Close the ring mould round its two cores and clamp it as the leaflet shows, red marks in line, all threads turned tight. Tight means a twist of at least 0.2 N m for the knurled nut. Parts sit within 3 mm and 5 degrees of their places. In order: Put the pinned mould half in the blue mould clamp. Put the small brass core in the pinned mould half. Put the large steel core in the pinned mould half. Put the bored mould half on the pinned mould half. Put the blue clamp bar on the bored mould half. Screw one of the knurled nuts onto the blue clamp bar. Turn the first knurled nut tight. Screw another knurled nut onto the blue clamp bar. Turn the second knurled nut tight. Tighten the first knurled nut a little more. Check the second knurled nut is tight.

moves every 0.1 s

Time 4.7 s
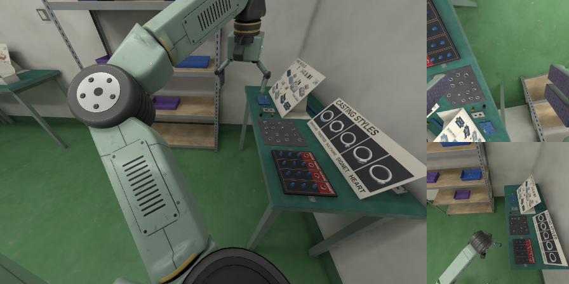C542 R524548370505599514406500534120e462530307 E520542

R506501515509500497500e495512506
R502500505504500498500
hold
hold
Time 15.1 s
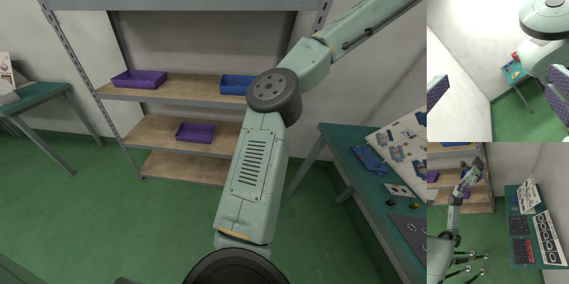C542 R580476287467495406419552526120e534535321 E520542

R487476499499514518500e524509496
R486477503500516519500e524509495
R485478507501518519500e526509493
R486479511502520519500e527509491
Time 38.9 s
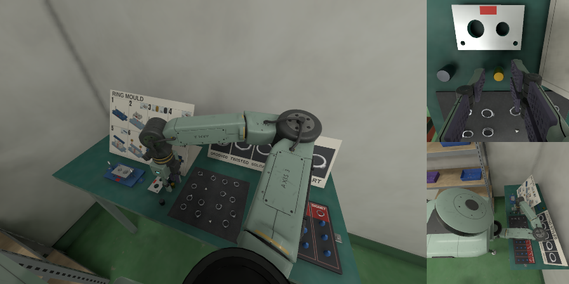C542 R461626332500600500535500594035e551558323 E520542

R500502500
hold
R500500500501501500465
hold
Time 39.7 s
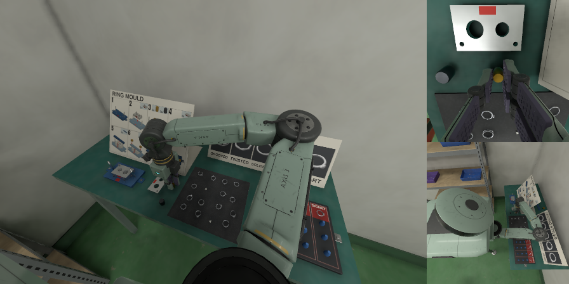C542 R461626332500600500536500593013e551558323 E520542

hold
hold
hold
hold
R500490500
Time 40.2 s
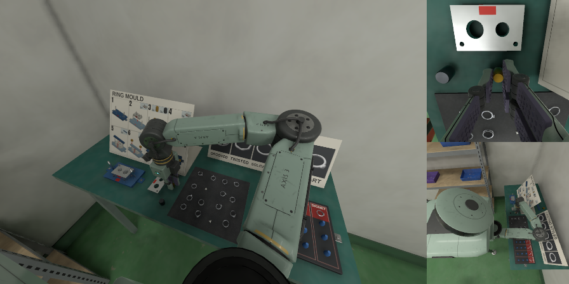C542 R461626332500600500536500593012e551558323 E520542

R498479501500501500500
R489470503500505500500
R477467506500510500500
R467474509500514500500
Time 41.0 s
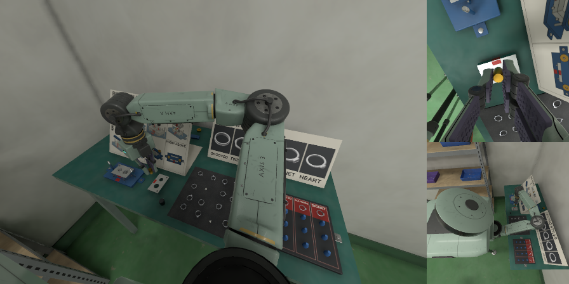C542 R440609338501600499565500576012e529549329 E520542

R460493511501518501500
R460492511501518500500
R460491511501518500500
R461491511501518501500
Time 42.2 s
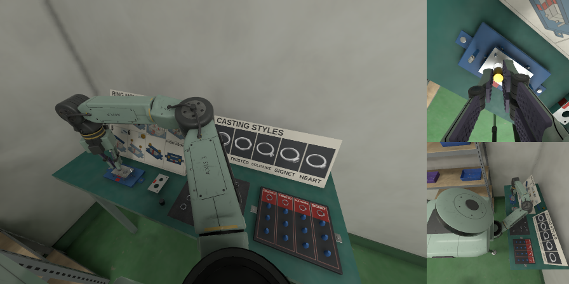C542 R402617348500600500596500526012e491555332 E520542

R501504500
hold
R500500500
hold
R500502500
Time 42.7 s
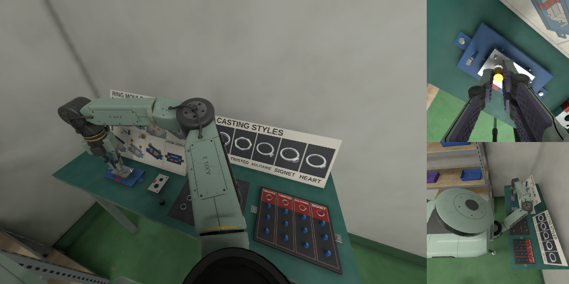C542 R402618348500600500596500526012e491555332 E520542

R500505500
R500506500
R500506500
R500505500
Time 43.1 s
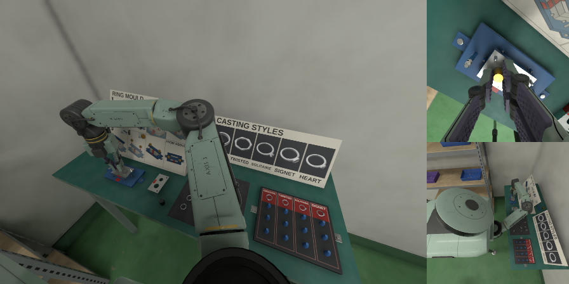C542 R402620348500600500596500526012e491556332 E520542

R500504500
R500502500
R500501500
hold
hold
R500501500500500500510
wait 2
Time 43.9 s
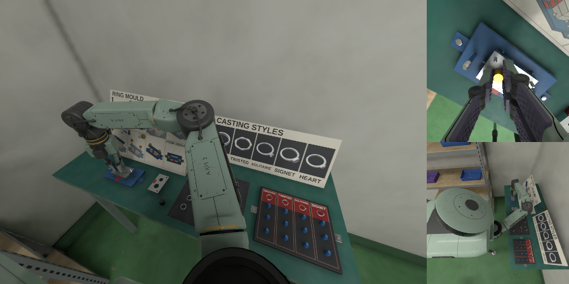C542 R402621348500600500596500526012e491557333 E520542

hold
hold
hold
hold
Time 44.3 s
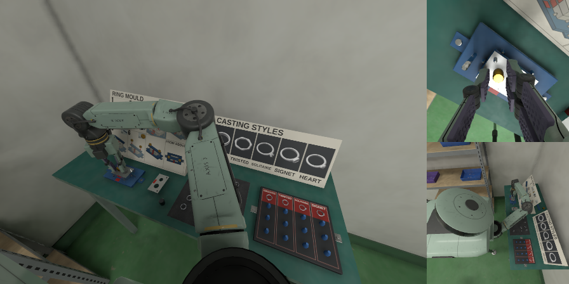C542 R402622348500600500596500526023e491557333 E520542

hold
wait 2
R500490500
R501479499
R508469495500502500500
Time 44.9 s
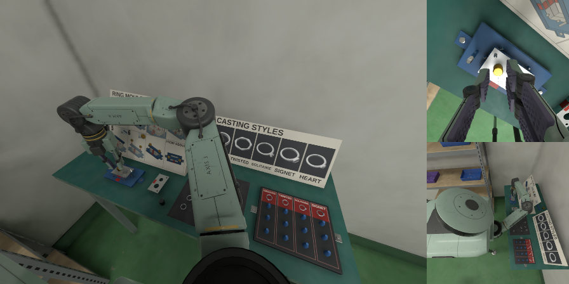C542 R403616348500600500597500526023e492554332 E520542

R516467490500505500516
R528477483500509500500
R538493476499511500500e540496502
R542504474499512499500e543507504
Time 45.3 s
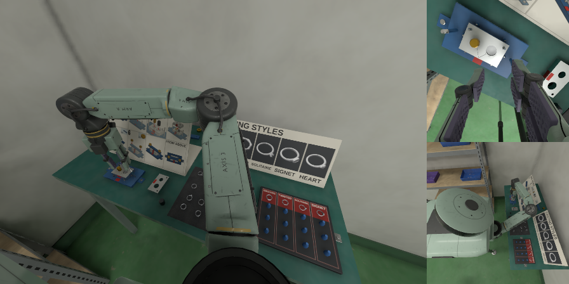C542 R416608339500600501599500513039e504548331 E520542

R542508474499513499500e543505501
R541509474499513500500e541500497
R542510473499513500500
R543510473499512499500e541498492
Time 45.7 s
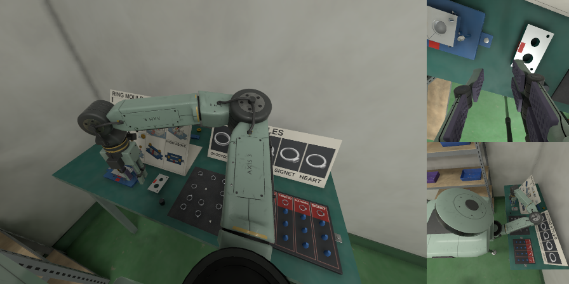C542 R434612328499600501600501494039e522549330 E520542

R542510473499512499500e539512495
R541509474499512500500e539516494
R539509476499512500500e537509490
R530507481499509499500
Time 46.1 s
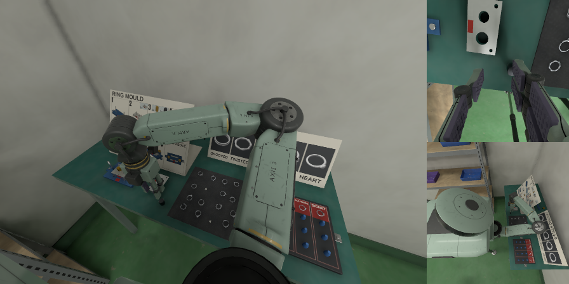C542 R451616317499600501597501476039e540552327 E520542

R520505486499506499500
R510502493499503499500
hold
hold
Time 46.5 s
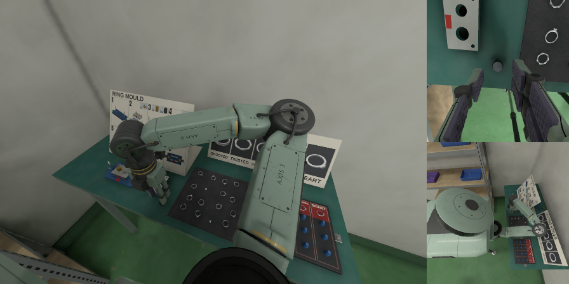C542 R455616315500600500596500472039e545552324 E520542

R500501500500500500500
hold
R500501500
R500507500
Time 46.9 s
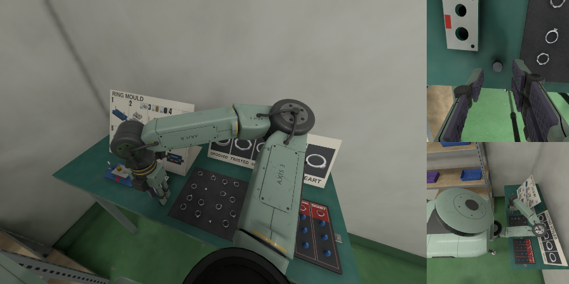C542 R455617315500600500596500472039e545552324 E520542

R500513500
R500518500
R499519500
R499516500
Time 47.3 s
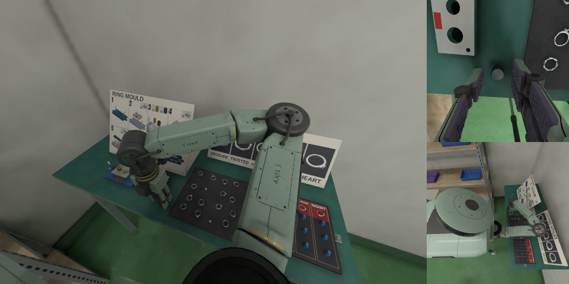C542 R455625315500600500596500472039e544555325 E520542

R500511500
hold
hold
hold
R500500500500500500461
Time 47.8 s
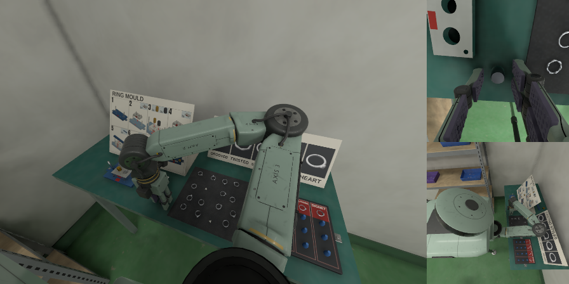C542 R455627315500600500596500472039e544556326 E520542

hold
hold
hold
hold
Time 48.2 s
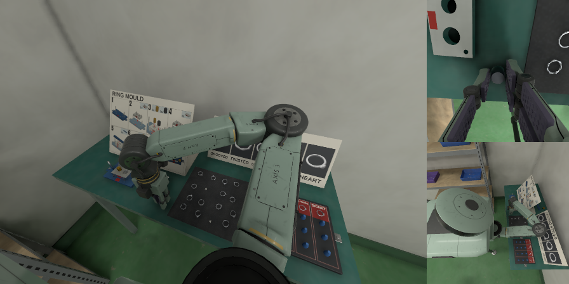C542 R455627315500600500596500472018e544556326 E520542

hold
hold
hold
hold
hold
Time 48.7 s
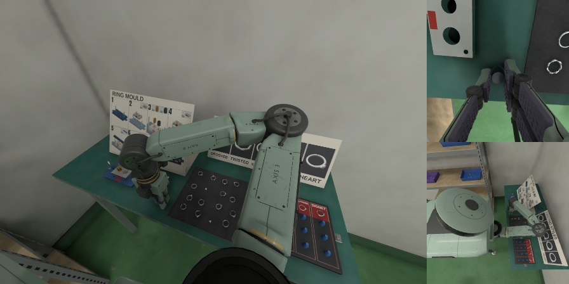C542 R455627315500600500596500472017e544556326 E520542

R499489501
R497479503500502500500
R488475508500508500500
R478477514500514500500
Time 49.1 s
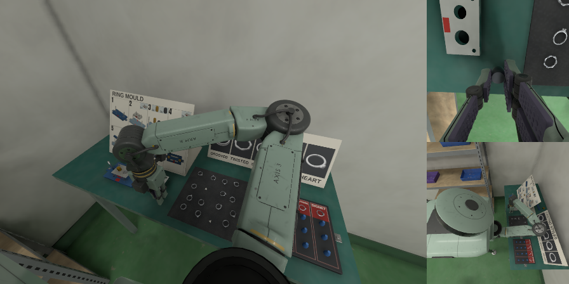C542 R452619316500600500595500467017e542552326 E520542

R473482518500518500500
R471487520500519500500e473493507
R471489520500519500500e472500509
R471490520500518500500e473509511
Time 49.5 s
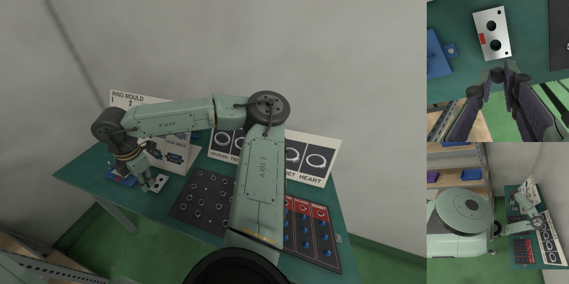C542 R440613325501600499582499443017e530549329 E520542

R472491519501518501500e473507509
R471491519501519501500
R471490519501519500500
R471489520501519500500
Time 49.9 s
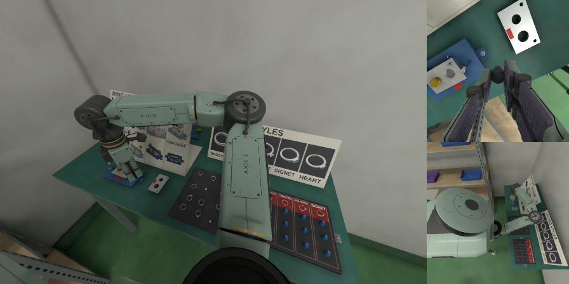C542 R428609333500600500563499422017e518550331 E520542

R472490520501519500500
R472490520501518501500
R471492519501518501500
R473497518500518501500
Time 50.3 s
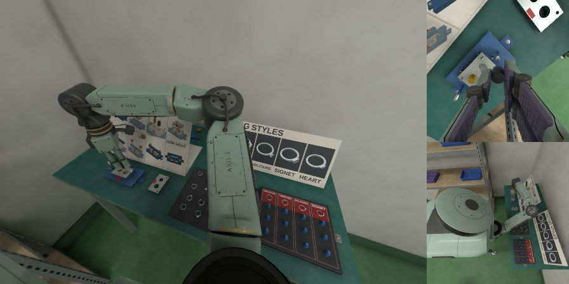C542 R416605341500600500539500408017e505547331 E520542

R480515514500513500500
R488533508501507500500
R495535504501503501500
R499527500
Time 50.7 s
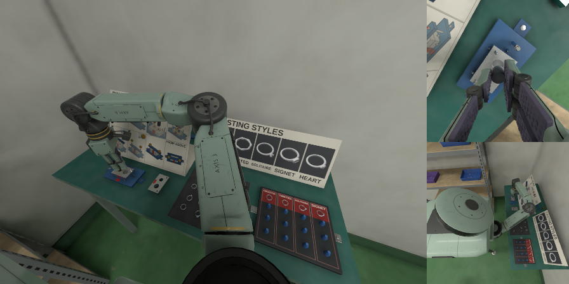C542 R409615345500600500527500404017e499552332 E520542

R501513500
R501504500500500500500
R500500500
hold
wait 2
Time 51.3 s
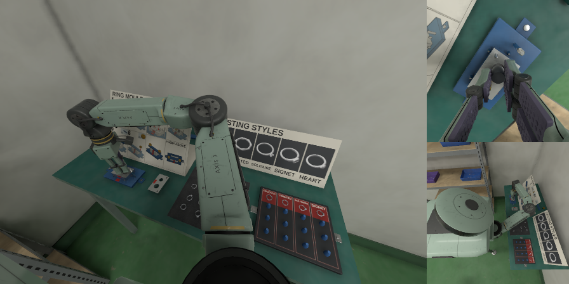C542 R409619346500600500526500404017e499553333 E520542

R500502500
R500504500
R500505500
R500506500
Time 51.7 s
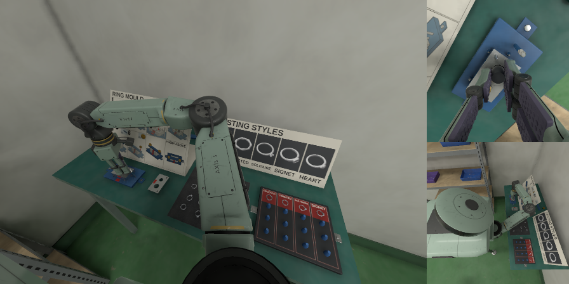C542 R410620346500600500526500404017e499554333 E520542

R500506500
R500505500e501505501
Re500505501
hold
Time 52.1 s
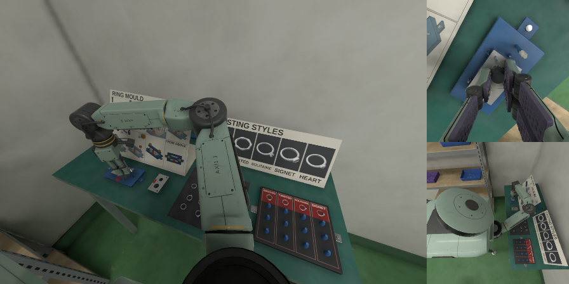C542 R409621346500600500526500404017e499555333 E520542

hold
R500501500500500500510
R500501500500500500509
hold
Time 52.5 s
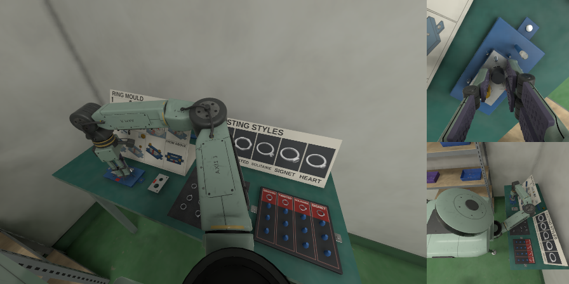C542 R410622346500600500526500404026e499556333 E520542

hold
hold
hold
R500491500
R501480500
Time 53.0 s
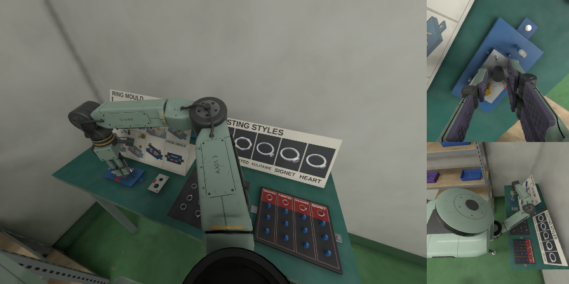C542 R409619346500600500526500404026e499555333 E520542

R504467498500497500500
R511462497500492500540
R525474492500482500540
R540490488500472500540
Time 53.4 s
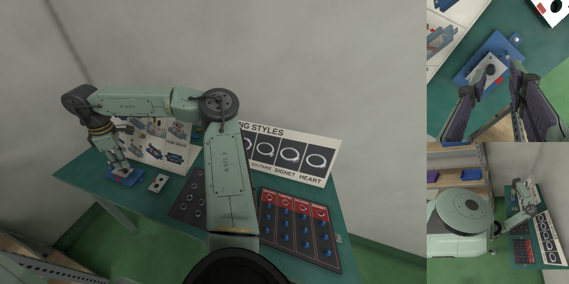C542 R417607343499600501545501411035e505549332 E520542

R547501485500466499536
R548505485500465499500
R547507485499466499500e547513497
R546508486499467499500e545516496
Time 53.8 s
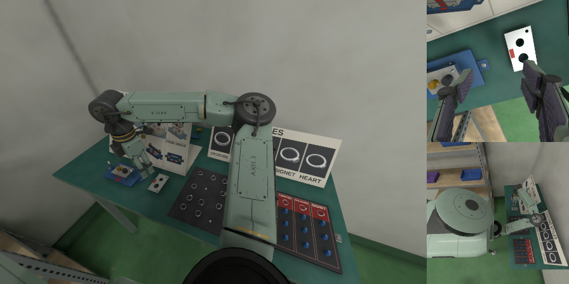C542 R437608337500600501582501443068e525551330 E520542

R537513489499473499500
R526520492499481499500
R513523496499490499500
R504520498
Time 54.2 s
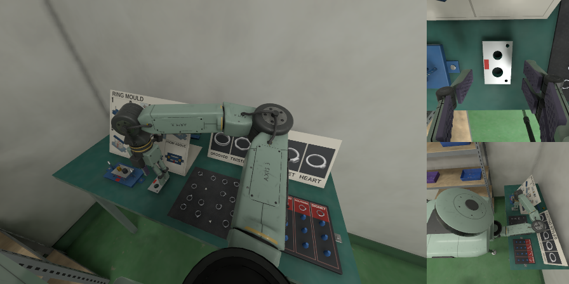C542 R447617334500600500594500465068e537557329 E520542

R500511500
R500504500500500500500
hold
hold
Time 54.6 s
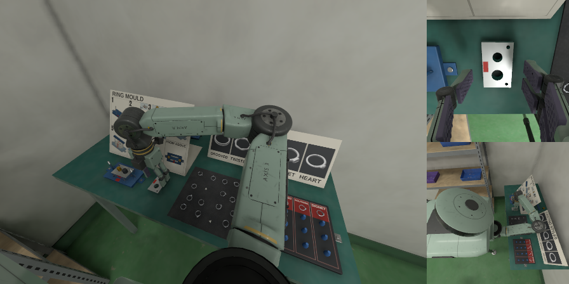C542 R447619334500600500594500465068e537559329 E520542

R500507500
R500514500
R500518500
R500519501
